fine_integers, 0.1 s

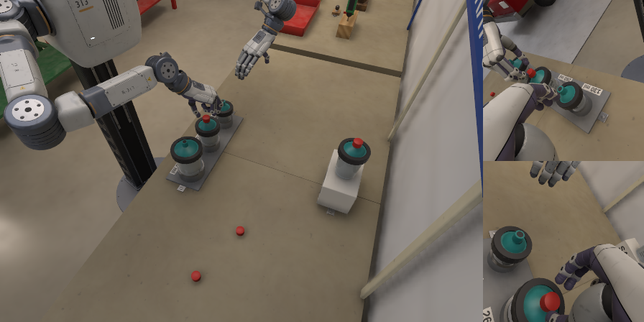R 466 69 1066, 0 0 -100, 54 84 0, 35, tips 15 22 124, 23 72 125, 7 72 125, -10 40 65, -21 39 59. L 451 331 1093, 0 0 -100, 22 98 0, 96, tips 15 20 118, 21 -114 120, 4 -115 121, -12 -115 117, -28 -112 97. Base. Camera 1038 -412 1731, -41 47 -78, 76 65 -1
46570,6934,106636,8803,30127,24,3486,1539,2199,12432,2347,7171,12510,660,7199,12494,-1003,4041,6548,-2144,3947,5907,45051,33127,109331,3485,31216,-30,9600,1485,1994,11820,2086,-11372,11962,376,-11479,12114,-1234,-11479,11700,-2810,-11151,9655,0,0,0

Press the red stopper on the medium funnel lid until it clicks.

46545,6959,106567,8804,30132,19,2867,1539,2699,12432,2347,6771,12510,660,6799,12494,-1010,4004,6580,-2116,3938,6002,45049,33131,109329,3484,31216,-30,9558,1488,2013,11811,2043,-11368,11934,377,-11476,12120,-1229,-11497,11693,-2849,-11124,9709,-2,5,4
